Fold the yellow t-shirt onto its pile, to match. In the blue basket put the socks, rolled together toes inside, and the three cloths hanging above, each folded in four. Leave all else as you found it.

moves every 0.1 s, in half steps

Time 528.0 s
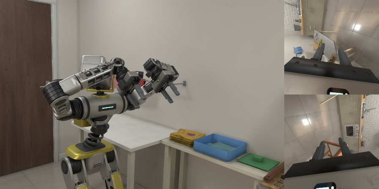C509 R503549503553564445545424454045e418541498 L542549540553565445455576547044e544528634

B437500500
B434500501
B431500501
L500500500 B429500500
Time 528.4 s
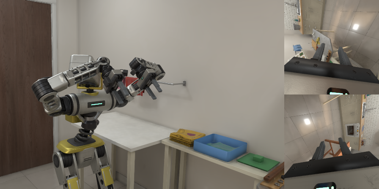C509 R487549521553564445545424454045e399541518 L525549558553565445455576547044e524528655

B427500500
B427500501
B427500501
B428500500
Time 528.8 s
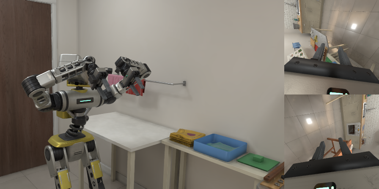C509 R462549547553564445545423454045e377541540 L500549583553565445455576547044e502528677

B430500500
B433500501
B437500501
B441500500
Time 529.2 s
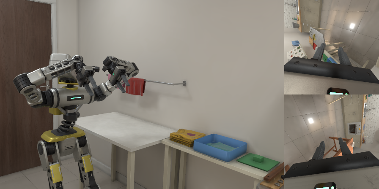C509 R442549567553564445545423454045e357541561 L480549604553565445455576547044e482528698

B446500500
B451500500
B457500501
B464500501
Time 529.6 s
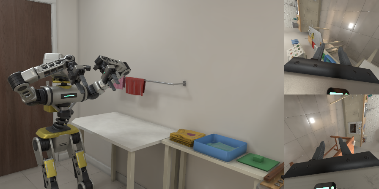C509 R427549583553564445545423454045e342541577 L465549620553565445455576547044e467528714

B471500500
B478500500
B485500500
B493500500
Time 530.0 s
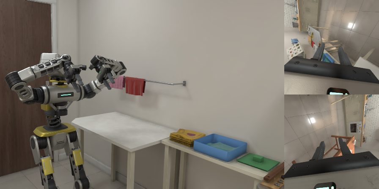C509 R420549590553564445545423454045e335541584 L458549627553565445455576547044e460528721

B498500502
B500500507
B500500515
B500500522
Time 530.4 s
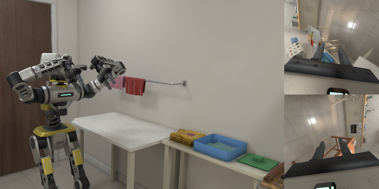C509 R422549592554564446546424455045e337541584 L460549629554565446454576546044e459528723

B500500529
R502500500 B500500535
L502500502 B499500541
B499500547
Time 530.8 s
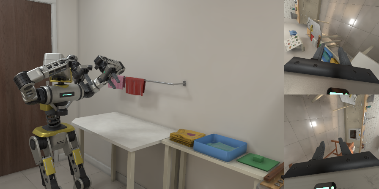C509 R433549599559564452550424460045e349541583 L466549641559565452450576541044e456528734

R500500502 L500500502498498500500 B500500553
B500500559
B500500564
B500500568
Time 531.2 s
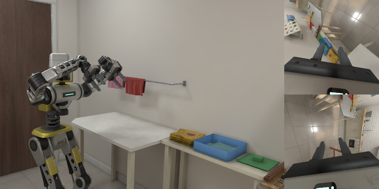C509 R448549615567564463557424469045e369541584 L474549661567564463443576531044e448528751

R500500502 B500500572
B500500576
R500500502500498500500 L500500502 B500500579
B500500581
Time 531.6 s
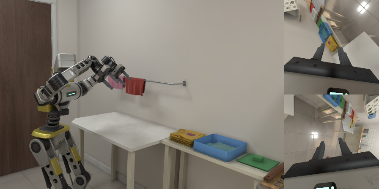C509 R465549638573565479562424483045e394541590 L479549689573564479438577517044e434528771

B500500583
B500500585
B500500586
B500500586
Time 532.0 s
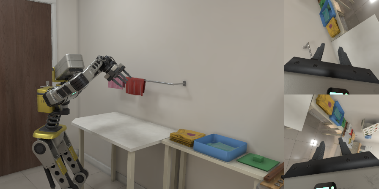C509 R476549668576565498565424499045e419541604 L477549721576564498436577501044e413528789

B500500586
B500500585
B500500583
B500500581
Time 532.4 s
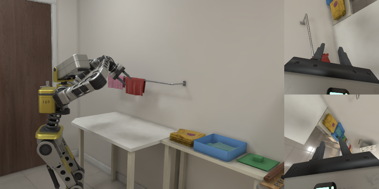C509 R479549700574565517563424515045e441541624 L467549752575564517437577485044e388528802

B500500579
B500500575
B500500571
B500500567
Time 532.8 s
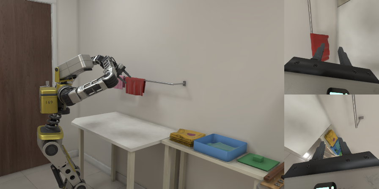C509 R476549729569565534558424529045e455541646 L452549776569564533442577471044e363528807

B500500563
B500500558
B500500553
R502500498 B500500547
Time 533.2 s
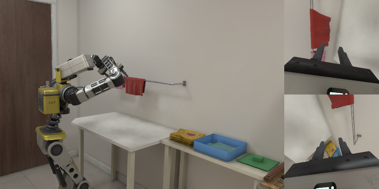C509 R468549750562565545552424539045e463541664 L437549793562564545448577462044e344528807

L502500498 B500500540
B500500534
B500500528
B500500521
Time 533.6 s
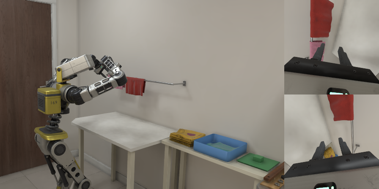C509 R462549761556564552547424544045e466541676 L427549801557564551453577456044e333528805

B500500513
R502500498500502500500 L502500498 B500500506
B506500502
B520500500
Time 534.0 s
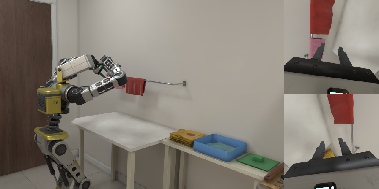C509 R461549764556564553546423545045e467541680 L424549803556564553454577455044e331528805

R502502502 B536500500
L506504506500502502500 B547500500
B550500500
L500500500500500500500 B544500500
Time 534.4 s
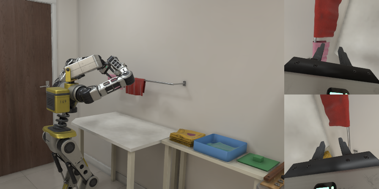C509 R474549777556565552546424545045e480541692 L438549815555565552453576456044e344528818

B530500500
B513500500
hold
hold
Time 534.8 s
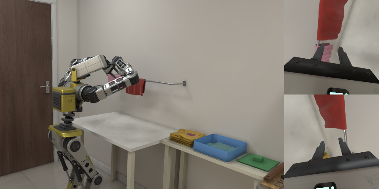C509 R480549783555565552547424545045e486541697 L444549821555565553453576455044e350528823

hold
hold
hold
hold
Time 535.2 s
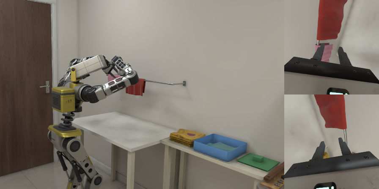C509 R480549782556564552546424545045e485541697 L443549821555564553453576456044e349528823

R522498528498500502500 L522498526498500502500
R546496558496498506500 L546496552496498506500
R557498570493498508500 L557498566493498508500
R555496568493498508500 L555496564493498508500
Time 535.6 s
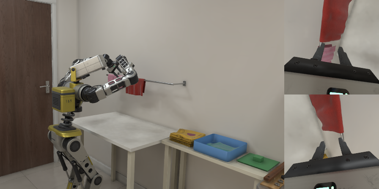C509 R488549792553568551549427547045e484542704 L451549830553568551451573453044e356529823

R553492566496498506500 L552494560494498506500e549506490
R551496566496498506500 L552496558496498506500e551508488
R542512551 L545512547498500504500e541512493
R532528534 L534528533
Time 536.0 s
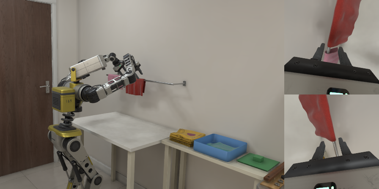C509 R498549805549572549552431551045e480542715 L462549842549572549448569449044e366531821

R524532522 L522532522
R519528519 L519528517
R517524517 L517524517
R513520513 L513520513
